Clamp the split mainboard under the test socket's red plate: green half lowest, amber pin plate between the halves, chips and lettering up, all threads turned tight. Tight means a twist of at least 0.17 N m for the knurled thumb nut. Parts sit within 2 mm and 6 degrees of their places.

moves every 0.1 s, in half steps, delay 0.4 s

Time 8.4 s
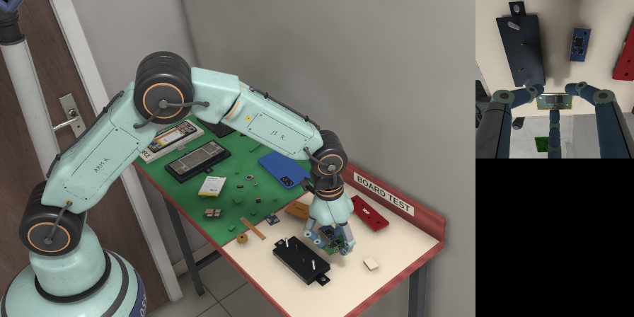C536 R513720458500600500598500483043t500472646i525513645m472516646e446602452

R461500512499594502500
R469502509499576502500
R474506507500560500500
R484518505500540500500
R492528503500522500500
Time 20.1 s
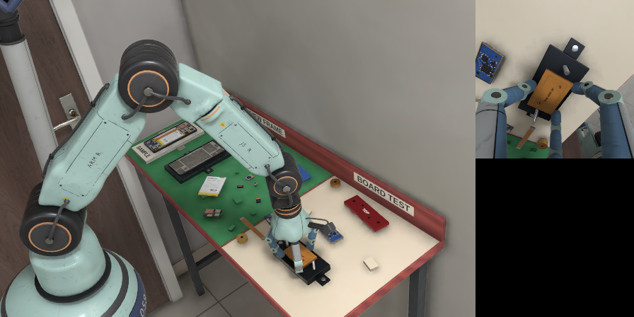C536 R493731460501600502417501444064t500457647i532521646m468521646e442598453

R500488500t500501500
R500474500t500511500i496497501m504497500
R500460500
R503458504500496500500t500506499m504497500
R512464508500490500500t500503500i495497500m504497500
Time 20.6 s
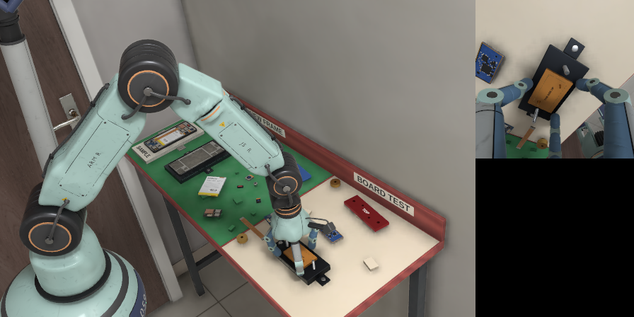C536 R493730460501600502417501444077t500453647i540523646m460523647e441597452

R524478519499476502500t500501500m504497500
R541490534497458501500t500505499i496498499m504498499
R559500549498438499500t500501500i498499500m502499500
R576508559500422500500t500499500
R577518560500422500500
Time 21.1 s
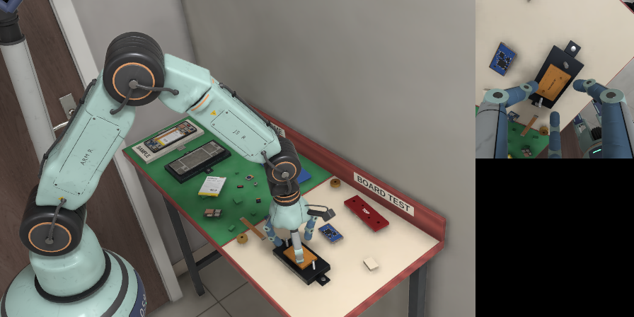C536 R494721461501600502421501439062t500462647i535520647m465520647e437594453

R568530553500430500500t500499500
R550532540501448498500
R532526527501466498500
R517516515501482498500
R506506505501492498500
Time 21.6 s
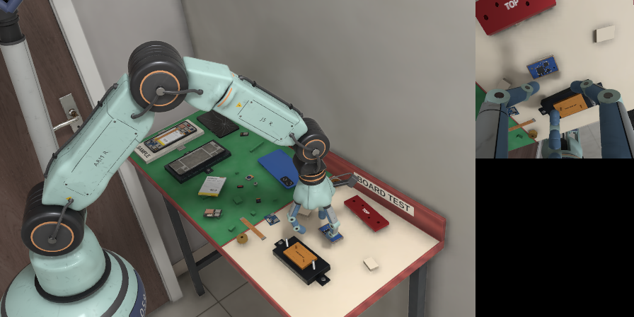C536 R512723476499600500471500404058t500463647i532518647m468519647e448607460

hold
hold
hold
R500506500
R500512500
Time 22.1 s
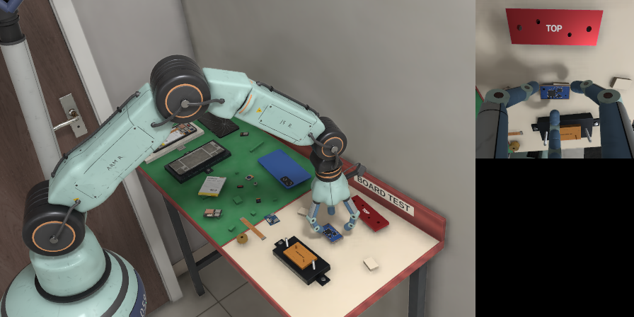C536 R518727481500600500495500400058t500463647i532518647m468518647e452612463

R500520500
R498524499500502500500
R498522499
R500518500
R500514500
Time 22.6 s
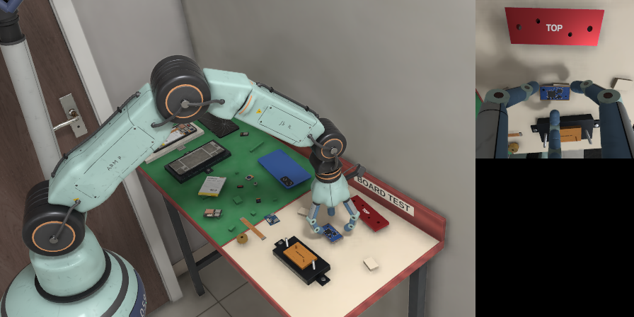C536 R518729481500600500495500400058t500463647i532518647m468518647e452613463

R500510500
R500506500
hold
hold
R500500500t500505500i495497500m504498500
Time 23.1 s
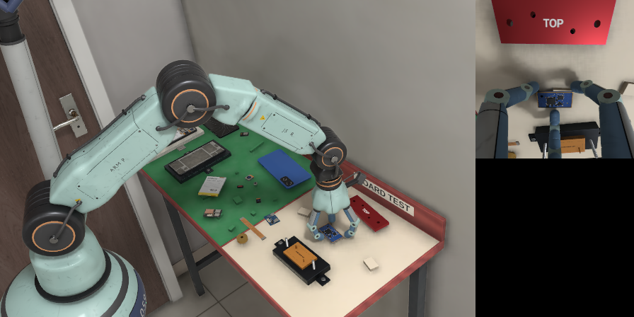C536 R518734481500600500494500400058t500463647i532518647m468518647e454616463

hold
Rt500505500i495497500m504498500
Rt500505500i496498500m504498500
Rm504498500
Rt500502499i496498498m504498499
Rt500503499i494497498m506496498
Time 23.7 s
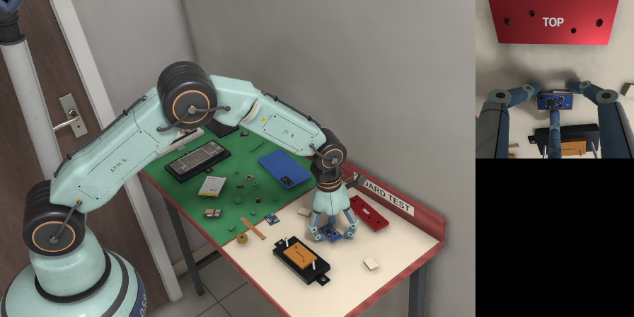C536 R518735481500600500494500400050t500468647i528516647m471517647e454616463

hold
Rt500504499i494498499m507496498
Rt500504499i494499499m507496498
Ri495500499
Rm506496498
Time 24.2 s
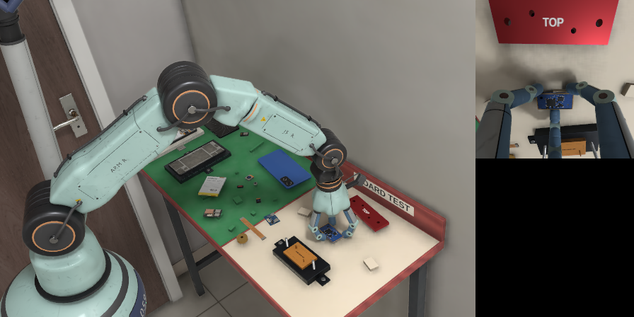C536 R518735481500600500494500400044t500471646i525513646m473516647e454616463

Ri495501499
R500496500
R500488500
R496472498
R492454494500498500500
R481446484
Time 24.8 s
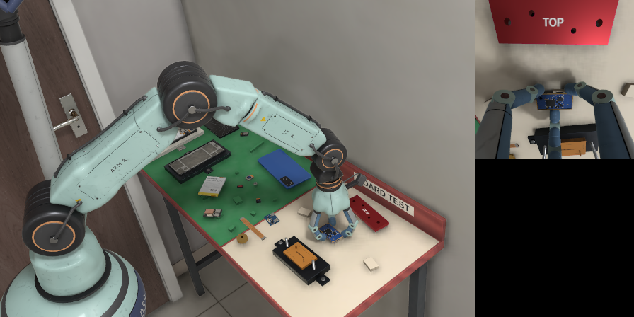C536 R518735481500600500494500400042t500472646i524513646m472516647e454616463

R466450470499496502500
R449462455499492502500
R432478442500490500500
R432492442500492500500i495502499m507496498
R443500452499492502500
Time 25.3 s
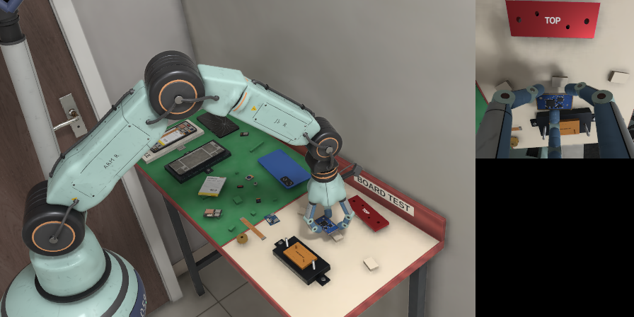C536 R513723477500600500496500400042t500473646i524513646m472516647e448606460

R462510468499494502500
R479524483i496497498
R491530491
R497526496
R500516500i496500499
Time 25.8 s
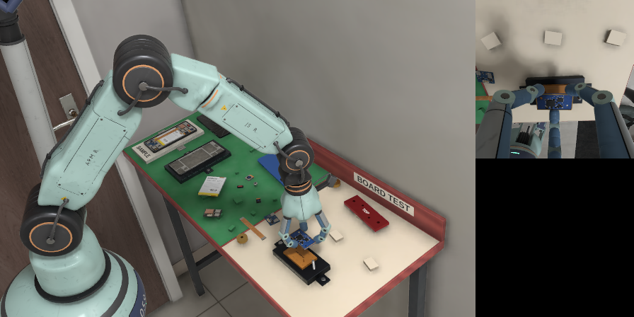C536 R498721464500600500504500400042t500473646i523514646m471516647e439595454

hold
hold
Ri496502500
hold
R500502500501498503500
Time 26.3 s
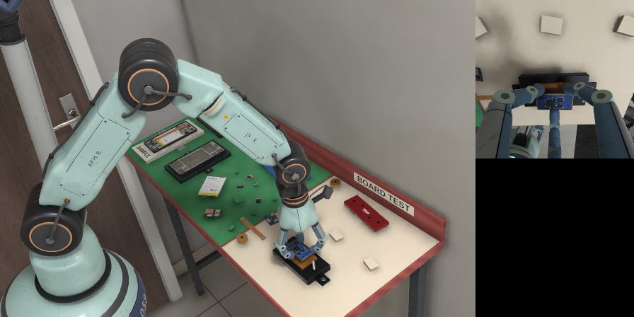C536 R497727463500600500504500400041t500473646i523511645m472516647e442598454

R501504503502496505500
R502506501
R502506501
R500506500
R500506500m507495498
R500506500
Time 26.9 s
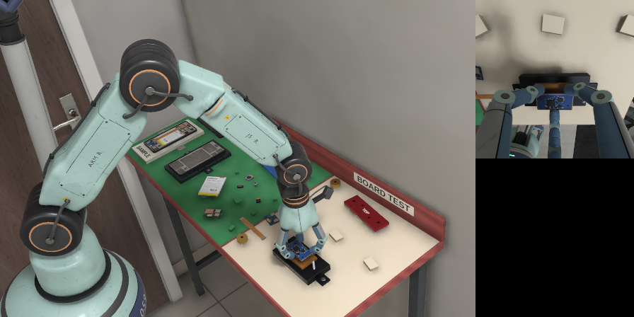C536 R497727463498600501505501400041t500473646i523512646m472516647e443599454

R500504500
R500504500i496499499m508497498
hold
hold
Rt500501499i498500499m506497498
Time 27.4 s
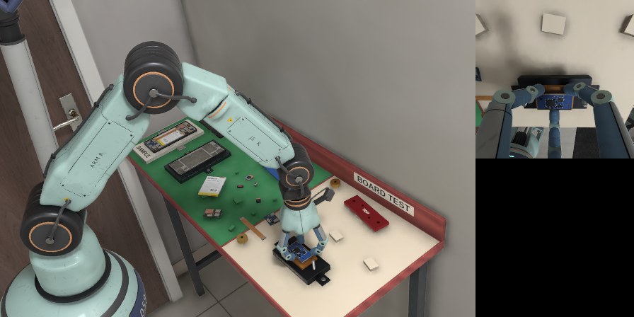C536 R497729463497600501505501400041t500473646i523512646m471516647e444600454

Rt500496500i503504500m502499499
Rt500491501i508507501m497502500
Rt500491501i510508501m496503500
Rt500492500i510507501m495503500
Rt500497500i509506501m497502500
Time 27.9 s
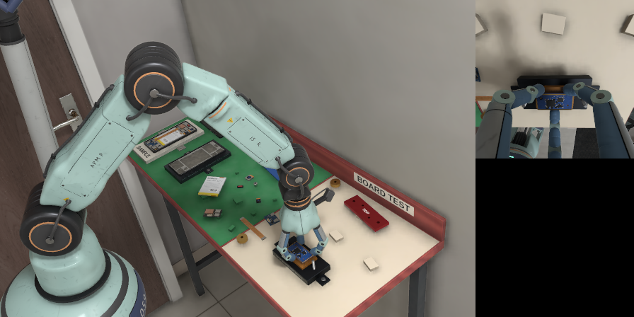C536 R497729463497600501505501400042t500472646i523511645m472516646e444600454

Ri507505501
Ri506504501
R500496500i501501501
R500486500i498499500
R500474500t500496500i501500500m497502500
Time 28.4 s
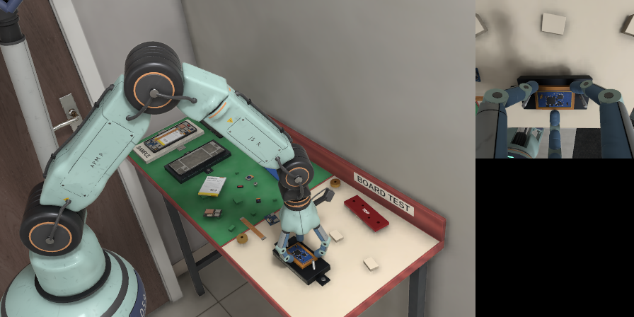C536 R497729463498600501506501400061t500462646i534520646m467519646e444600454

R502462501499496502500i501500500
R512464508500486500500
R526476515503470499500
R544488524503450499500
R560496532501430498500
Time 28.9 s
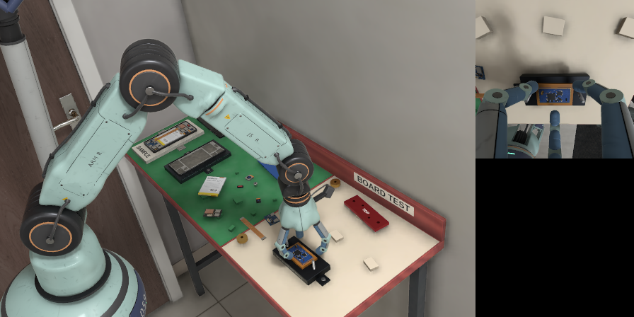C536 R497724463497600501507501400065t500460646i536521647m465520646e441597454

R573500538502414496500
R578502541502408496500
R582500542500404496500
R583500545500402496500
R581502544500402496500
